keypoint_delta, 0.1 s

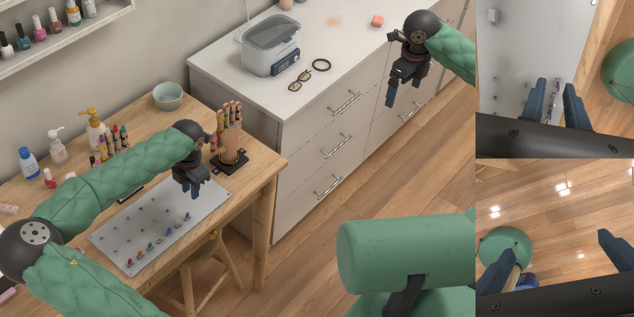R 457 1045 1207, 0 100 0, 73 0 68, 110. L -116 1225 1006, 0 100 1, 73 1 -68, 24. Base. Camera 1313, 1 74 68, 100 -1 0

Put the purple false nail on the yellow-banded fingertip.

R500500500500500500500500500 L491526478500500498500500498 B500500500
